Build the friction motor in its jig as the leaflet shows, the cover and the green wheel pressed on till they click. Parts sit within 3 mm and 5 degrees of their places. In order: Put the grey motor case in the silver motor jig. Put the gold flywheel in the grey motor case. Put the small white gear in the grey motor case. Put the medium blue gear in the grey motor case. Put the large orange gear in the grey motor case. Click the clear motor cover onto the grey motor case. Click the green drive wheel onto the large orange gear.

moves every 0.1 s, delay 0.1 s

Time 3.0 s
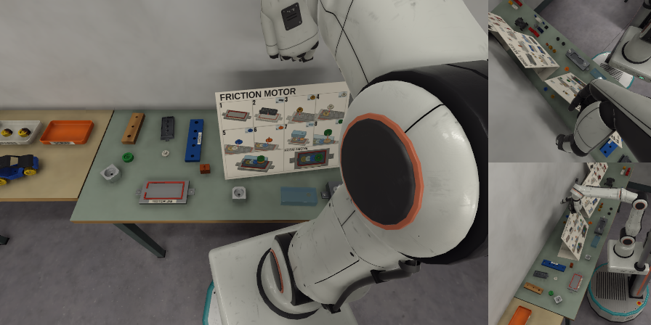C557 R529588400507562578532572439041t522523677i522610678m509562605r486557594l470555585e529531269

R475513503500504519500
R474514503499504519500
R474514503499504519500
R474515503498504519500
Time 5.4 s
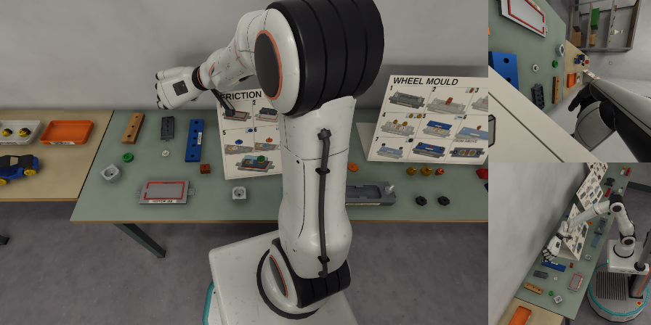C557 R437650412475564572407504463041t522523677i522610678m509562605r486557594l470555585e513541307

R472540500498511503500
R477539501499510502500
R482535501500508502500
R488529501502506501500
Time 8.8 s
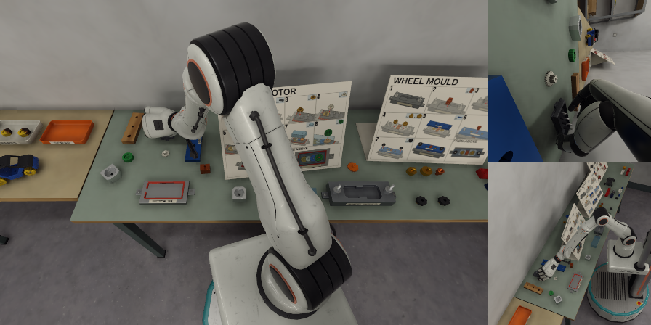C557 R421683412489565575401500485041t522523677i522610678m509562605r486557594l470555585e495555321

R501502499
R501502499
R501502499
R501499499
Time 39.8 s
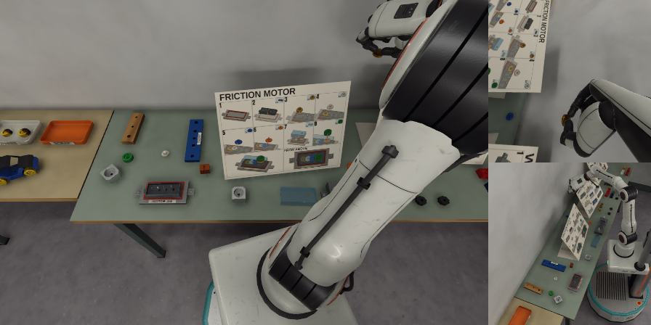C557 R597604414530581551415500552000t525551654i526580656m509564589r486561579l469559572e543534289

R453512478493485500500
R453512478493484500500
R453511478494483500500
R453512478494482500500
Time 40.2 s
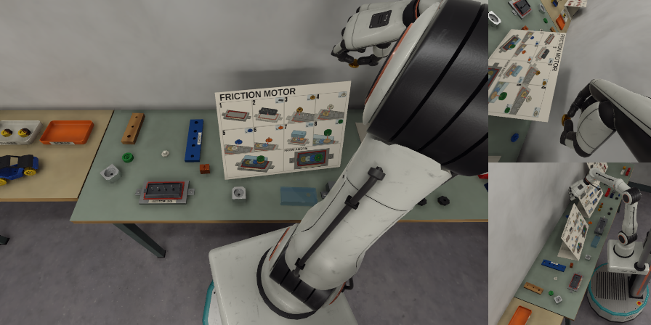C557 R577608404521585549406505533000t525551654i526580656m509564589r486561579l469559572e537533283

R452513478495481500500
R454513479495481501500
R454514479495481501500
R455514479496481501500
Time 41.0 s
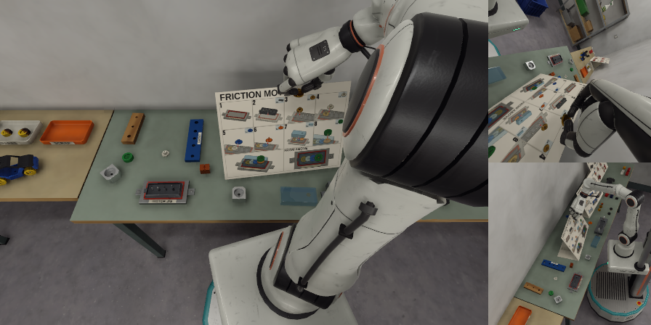C557 R536619386498590544403508478000t525551654i526580656m509564589r486561579l469559572e531531277

R455517480498481503500
R454518480498481503500
R454518480498482503500
R454518480498482504500
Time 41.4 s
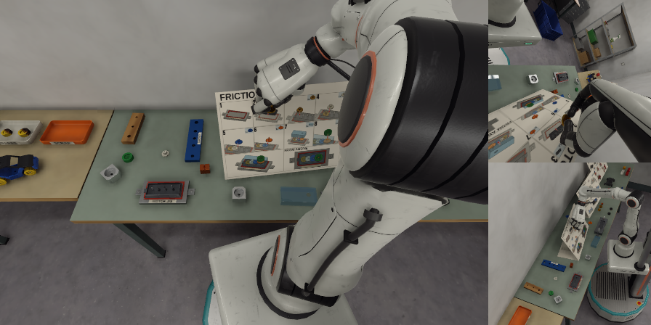C557 R515627377485590540413506452000t525551654i526580656m509564589r486561579l469559572e530531277

R455518481498483504500t499506498
R454518480498483504500
R454519480499484504500
R456519481499485504500
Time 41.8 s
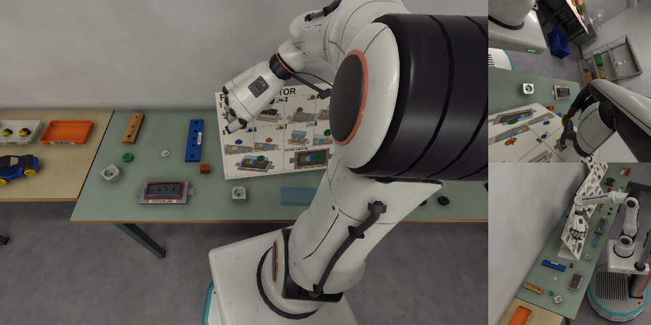C557 R494635368472591532428502431000t524551655i526580656m509564589r486561579l469559572e529532280

R455519481499486504500
R454520480500487504500
R455519481500488504500
R455519481500489504500
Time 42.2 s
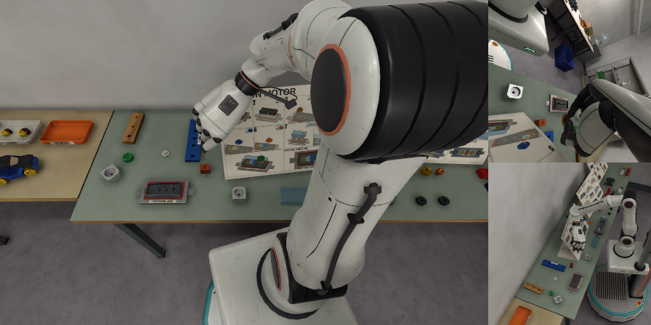C557 R474643360463589525444500417000t524551655i526580656m509564589r486561579l469559572e526532285

R455520482500490503500
R456521482501490503500
R455521482501491503500
R455522482501493503500
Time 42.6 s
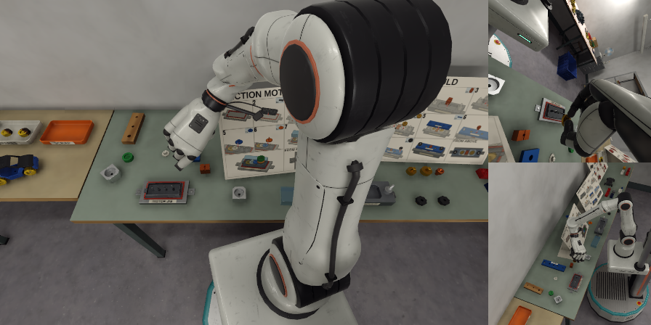C557 R454652352457588520457500410000t524551655i526580656m509564589r486561579l469559572e521534292

R456524483501495503500
R457526483501495502500
R463527486
R470527489501498501500
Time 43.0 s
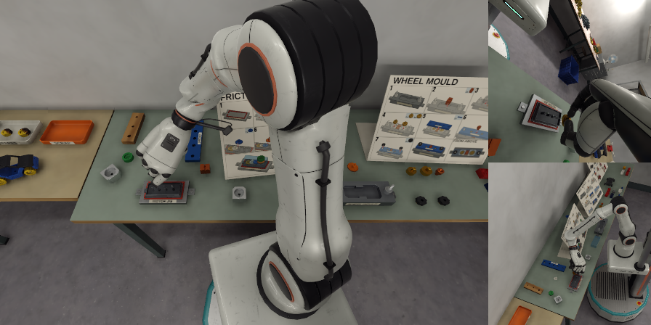C557 R434663345454587517466501406000t524551655i526580656m509564589r486561579l469559572e512538299

R480526492501499500500
R487523494
R494517496500501500500
R498511498
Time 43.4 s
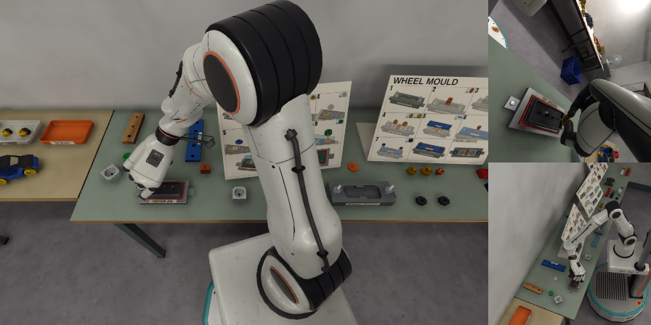C557 R423675341455588517467502406000t524551655i526580656m509564589r486561579l469559572e503543305

R500505499
hold
R502500499500500500500
hold
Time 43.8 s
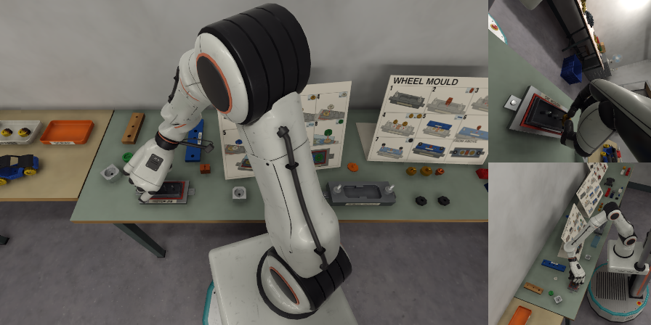C557 R423677341455588518466502406000t524551655i526580656m509564589r486561579l469559572e502543306

hold
hold
hold
hold
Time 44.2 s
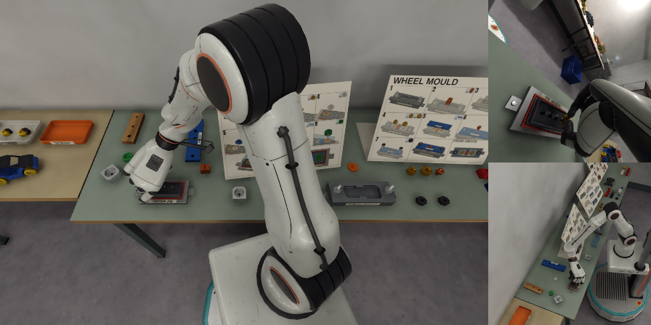C557 R423678341455588518466502406000t524551655i526580656m509564589r486561579l469559572e502543306

hold
R502499500t501507497
hold
R501499500
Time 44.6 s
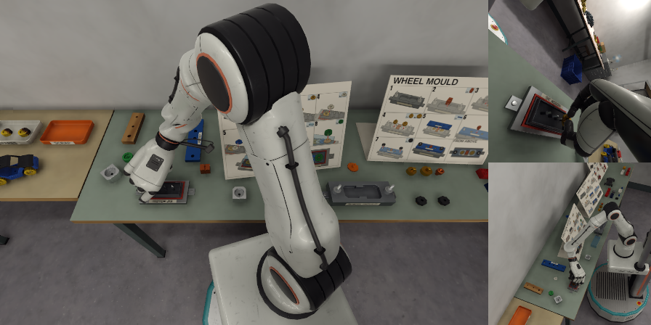C557 R423678341455588518466502406000t524551655i526580656m509564589r486561579l469559572e502543306

hold
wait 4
R501499499501500500500
hold
R501500499502500499500
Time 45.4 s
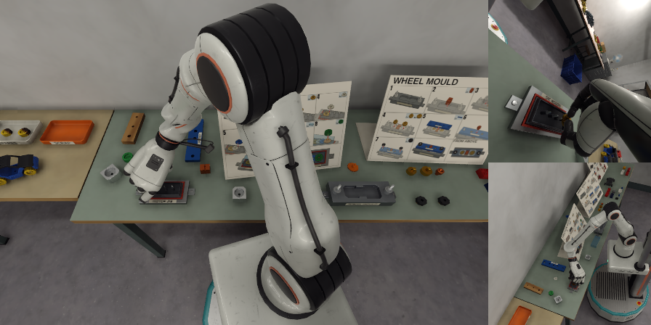C557 R423678341456588518466502406000t524551655i526580656m509564589r486561579l469559572e502543306

R500500500502500499500
hold
hold
hold
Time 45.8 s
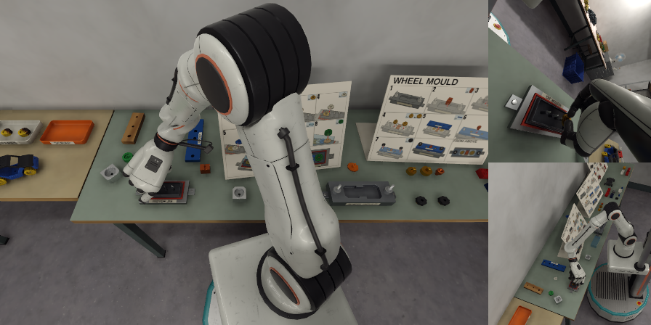C557 R423678341456588520466505406000t524551655i526580656m509564589r486561579l469559572e502543305

hold
R501500499
R501501499
R502503499
R502503500
R501504500
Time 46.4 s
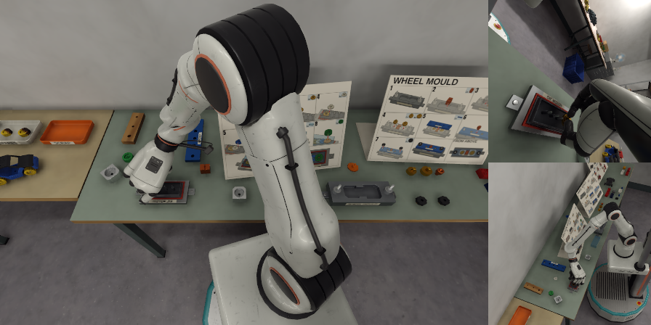C557 R423679341456588520466505406000t524551655i526580656m509564589r486561579l469559572e502543305

R501504500
R501504499
R501504499
R501504500
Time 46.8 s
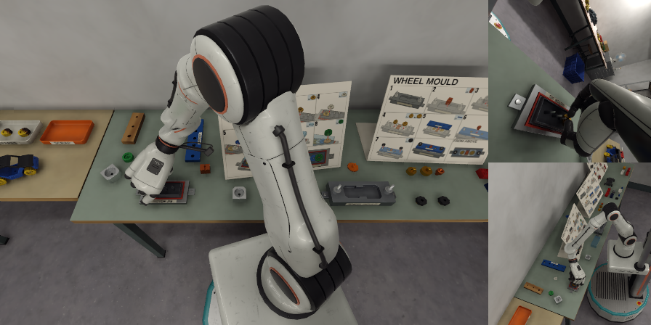C557 R423681341456588520466505406000t524551655i526580656m509564589r486561579l469559572e501544307

R501503500
R501502500
R501499499
hold
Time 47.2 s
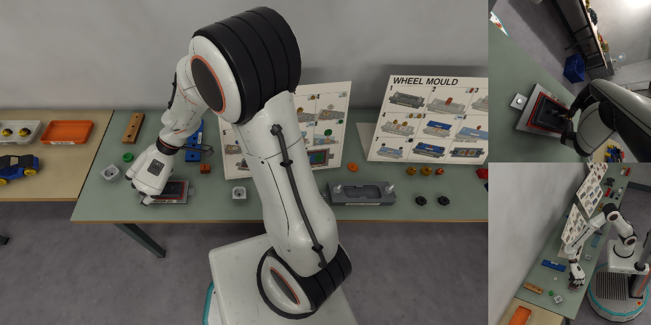C557 R423682341456588520466505406000t524551655i526580656m509564589r486561579l469559572e500545308

hold
hold
R501499500
hold
Rt500504498i500497499
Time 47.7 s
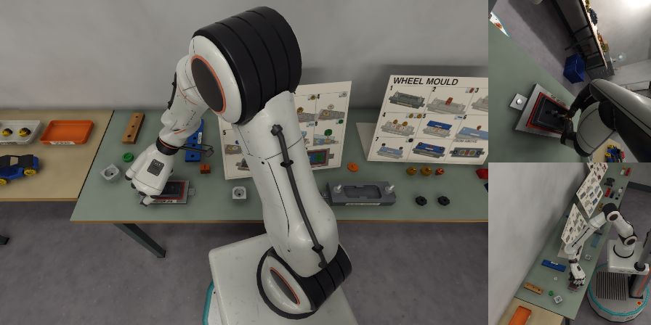C557 R423682341457588520466505406000t524551655i526580656m509564589r486561579l469559572e500544307

Rt500501500i500499500
Rt500499500i500501500
Rt500498500i500502500
Rt500497500i500503500
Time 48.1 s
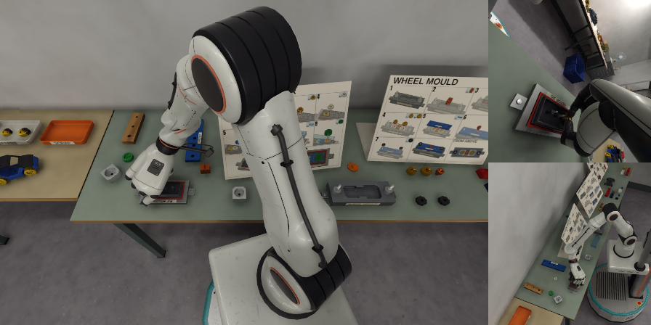C557 R423682341457588520466505406000t524551655i526580657m509564589r486561579l469559572e500544307

Rt500496500i499503500
Rt500493500i498510500m500499505r500499502l500499502
Ri498513500m500498510r500497509l501497508
Rt500496500i498513500m500497511r500499507l500499506
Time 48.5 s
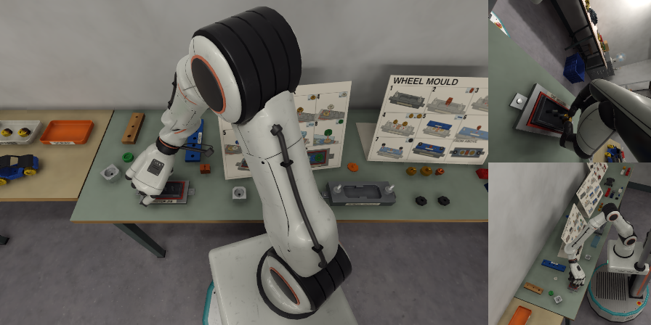C557 R423682341456588520466505406006t524546655i526583655m509563590r486561580l469559572e500544307

Ri498510501m499500509r500499503l500499503
Rm499501506r500500503l500500502
Ri499502502m500501504
Ri500496501m500500502r500500503l501500502
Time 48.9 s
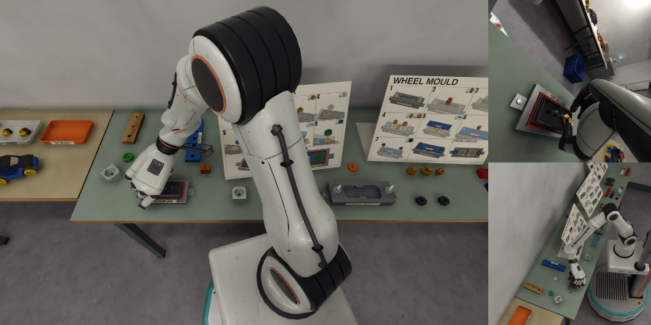C557 R423682341457588520466505406016t524542655i524597656m509562603r486558587l469557579e500544307

Ri501494500r500500503l501500502
R502495500r500500503l501500502
R502488501501500501500r500499502l500500502
R502480504502502502500i500497499r500499502l500500502
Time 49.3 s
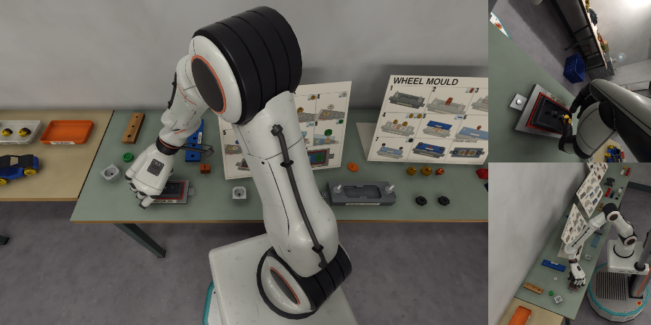C557 R423682341456588520466505406014t524542655i524593657m509562605r486558592l469556582e500544307

R501473510502505504500i500499500l501499502
R501470518503509505500
R501470527503513506500
R501476531503515506500
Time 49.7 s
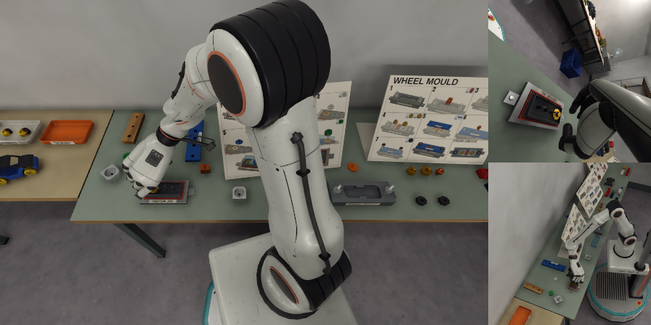C557 R423669348454584528457506410013t524542655i525592657m509562605r486557594l470556584e508539300

R501485533502517505500
R501494531501518504500
R501500530501518503500
R502506528500518501500
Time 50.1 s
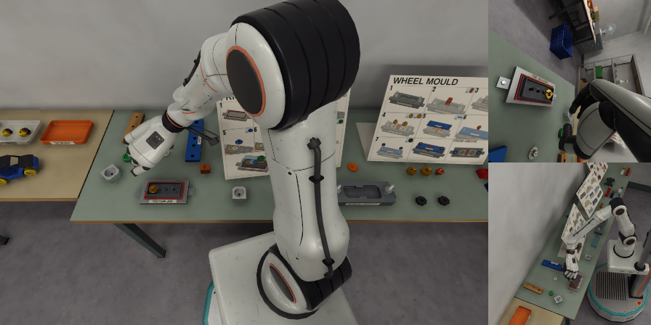C557 R423664361456581540437504423013t524542655i525592657m509562605r486557594l470555584e510538299

R502510525498518501500
R501514522497518501500
R501517520497518500500
R501519516497516499500
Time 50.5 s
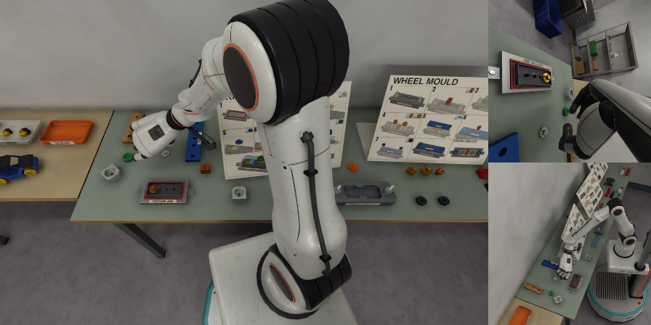C557 R424668373467582548418501443013t524542655i525592657m509562605r486557594l470555584e509540303

R501518513497515499500
R500516510497513500500
R500515509498510500500
R500514507500507499500
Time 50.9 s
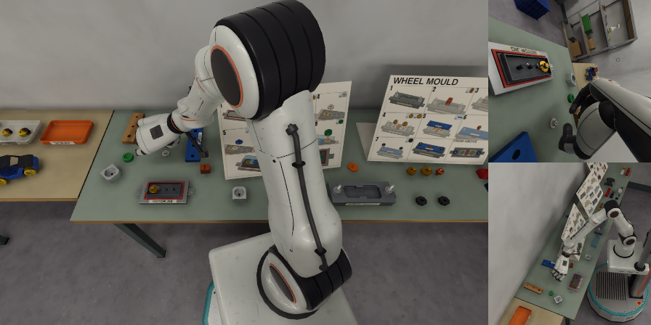C557 R425676380480585548407499463013t524542655i525592657m509562605r486557594l470555584e505543307

R500511504
R501507501
R501503500500500500500
hold
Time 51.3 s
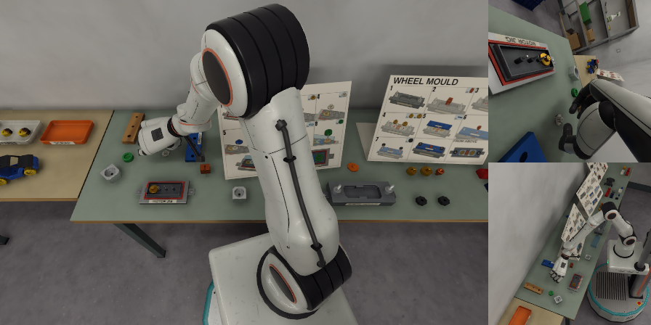C557 R425681383484585549405500469013t524542655i525592657m509562605r486557594l470555584e503545310

hold
hold
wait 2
R502501498500499500500t500504500i500495500
R502504497500497500500
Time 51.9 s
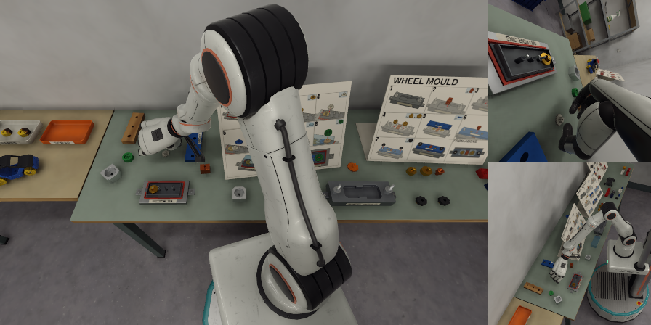C557 R425682382484586549405500469013t524542655i525591657m509562605r486557594l470555584e503545310

R502507498500496501500t500504500
R502509499500497501500t500501499i500498499r500500499
R502508499t500499500r500499500
R501505499t500499500i500498499
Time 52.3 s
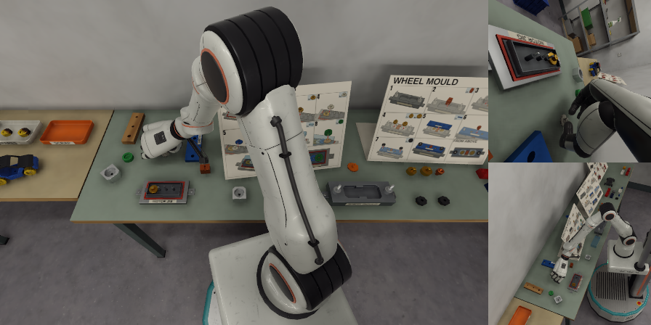C557 R425686382481586548407500464007t524546654i525587657m509562605r486557594l470555584e502547313

R501502499t501502499i501496499m500500498r500500498l500500498
Rt500501500i500499500m500500501r500501500l501500500
Rt500501500r500500501l500500501
hold
Rt500502500i500497500
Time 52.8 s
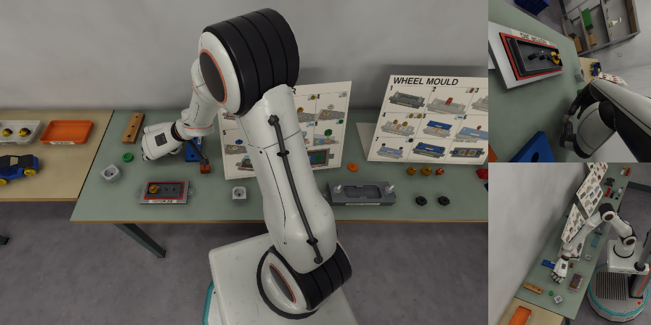C557 R425687381481586548407500464006t524546654i525586657m509561605r486557594l470555585e501548314

Rt500505500i501495500
Ri501495500
Rt500504500i500495500
Rt500503500i500495500
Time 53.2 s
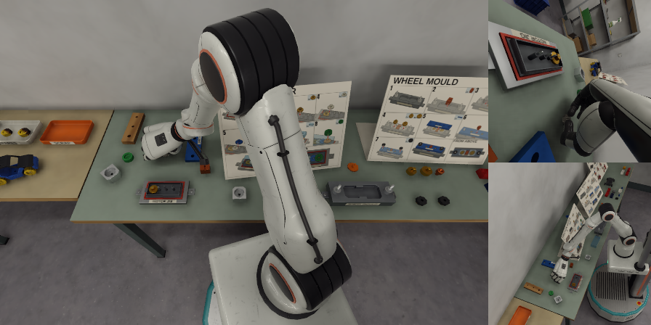C557 R425687381481586548407500464000t524551654i526582657m509561605r486557594l470555585e501547314

Rt500498500i500499500
R501499500t500501499i500497498m500500499r500500499l500500499
Rt501503498i501496497m500500496r500500496l501500496
Rt501507497i501493496m500500495
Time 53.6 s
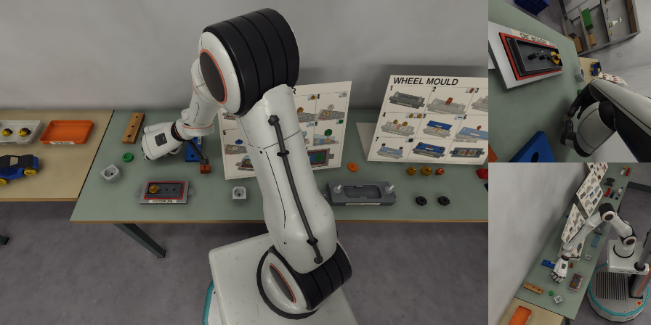C557 R425687382481586548407500464000t524550655i526580657m509561605r486557593l470555584e501548314

Ri501493497m500500495r500500496l501501496
Rm500500495r500500496l501501496
Rm500500496r500500496
Rm500500496r500501496l500501497
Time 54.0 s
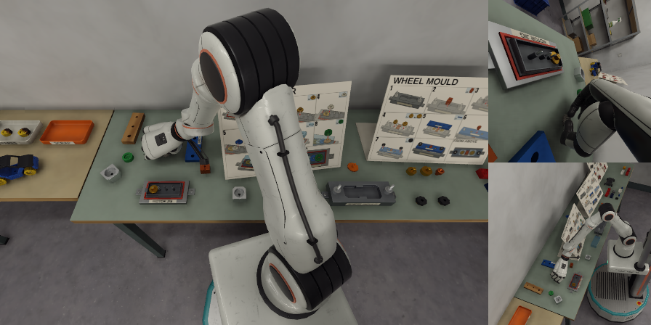C557 R425687382481586548407500464000t525551655i526580657m509562598r486557587l470556578e501548314

R501498499m500500496r500501496l500501497
R501491498500499499500m500500496r499501496l500501497
R501483495500497499500m500501496r499501496l500501497
R502475490500493499500
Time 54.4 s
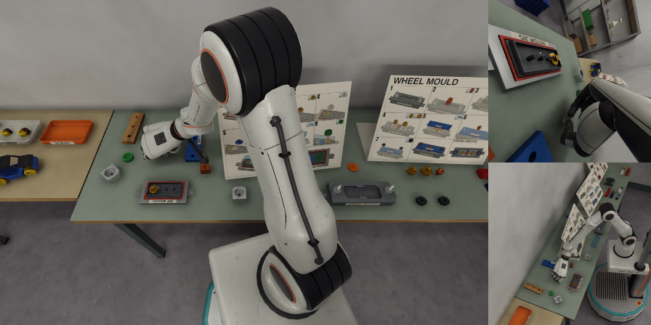C557 R425684381481586548407500463000t525550655i526580657m509562592r486558582l470558575e502547313

R504471485501489499500m500502498r500502498l500501498
R504466480501485499500
R504465476501482500500
R504470473501481500500t500507497m500500499r499502499
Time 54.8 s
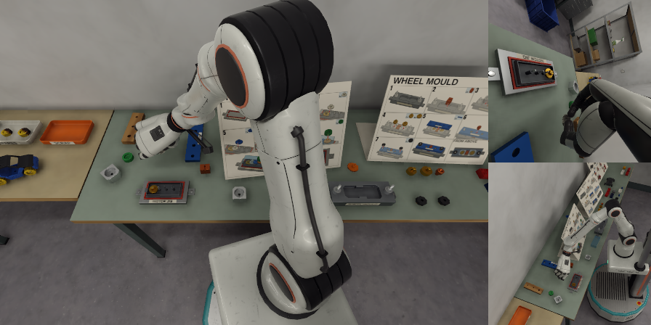C557 R426669372471585545418502443000t525551655i526579657m509564590r486559580l469559572e509540303

R504478470500482499500
R504486467499482498500
R504493465499481498500
R504501466498481499500
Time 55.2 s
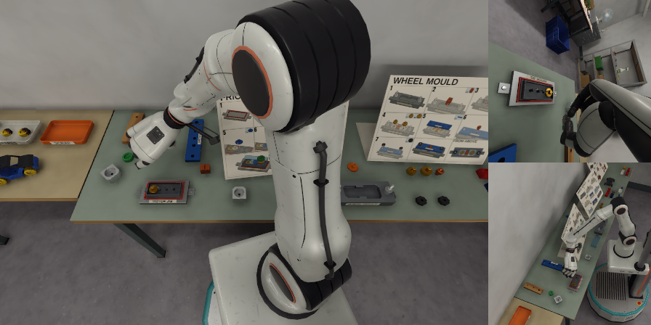C557 R426662360462585538434504425000t525551655i526579657m509564589r485561579l469559572e512537298

R504506468498481499500
R505512471499482499500
R504517476499485499500
R503521481499488499500
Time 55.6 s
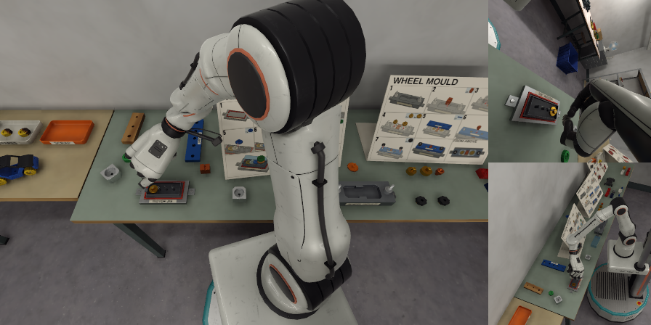C557 R428666346455585526456504410000t525551655i526579657m509564589r485561579l469559572e511537298

R502521487499492500500
R502516493499496500500
R502511497
R501505499
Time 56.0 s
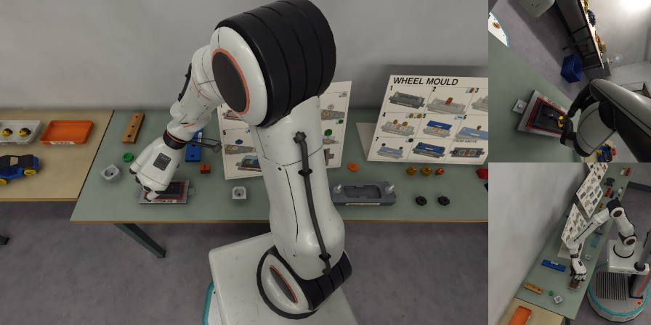C557 R428675341453586521466504406000t525551655i526579657m509564589r485561579l469559572e507540302

hold
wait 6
R500500500
R500502500
R500503500
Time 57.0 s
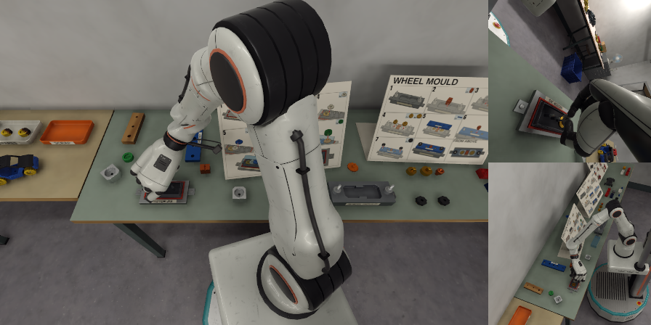C557 R428676341453586521466504406000t525551655i526579657m509564589r485561579l469559572e506541303

R501502500
R501501500
R501501499
R501501499
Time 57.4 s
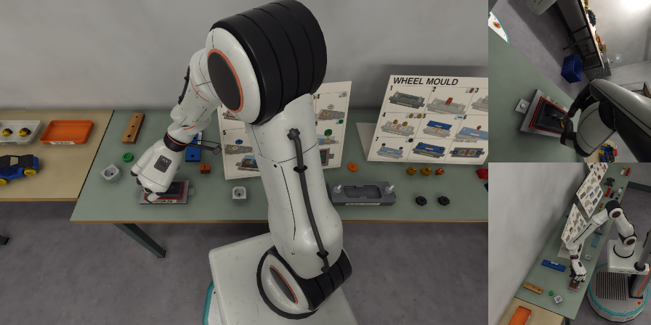C557 R428677341453586520466504406000t525551655i526579657m509564589r485561579l469559572e505541304

R501502500
R501503500
R501504500
R501504499
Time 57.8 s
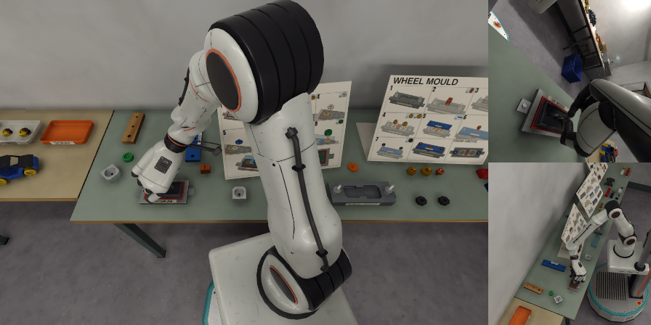C557 R428678341453586521466504406000t525551655i526579657m509564589r485561579l469559572e505542305

R501504499
R501504499
R501503500
R501502500
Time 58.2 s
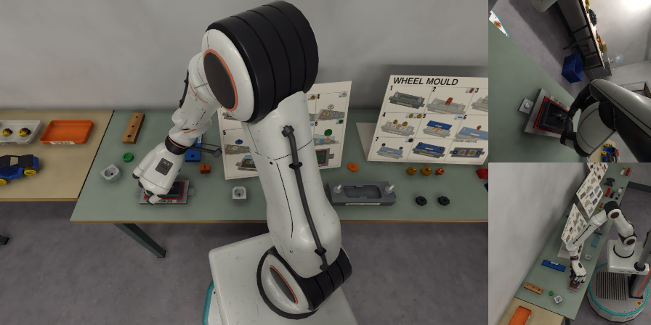C557 R428681341453586521466504406000t525551655i526579657m509564589r485561579l469559572e504543306

R501502500
R501499500
hold
hold
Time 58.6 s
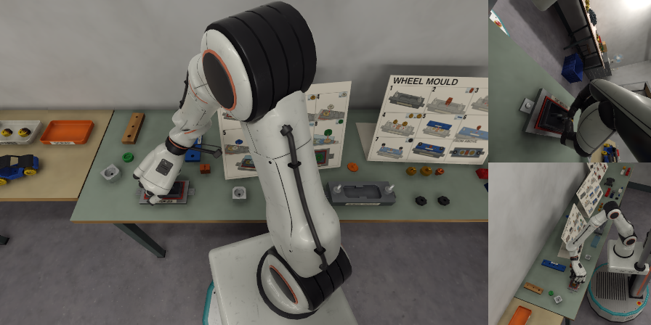C557 R428681341453586521466504406000t524551655i526579657m509564589r485561579l469559572e503543307

hold
hold
hold
Rt500505498i501496498
Rt500501500i500499500
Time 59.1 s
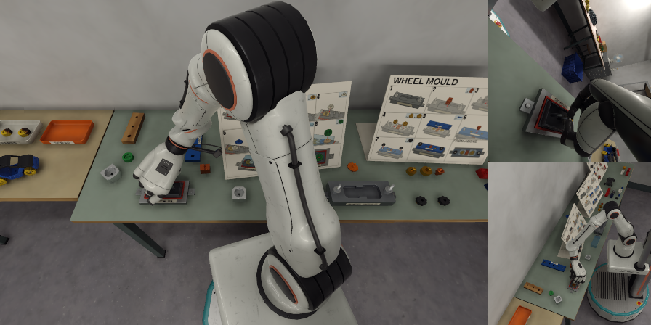C557 R428681341453586521466504406000t524551655i526579657m509564589r485561579l469559572e503543306

Rt500499500i500501500
Rt500498500i500502500
Rt500497500i500503500
Rt500495500i499507500m500499505r500499502l501498503
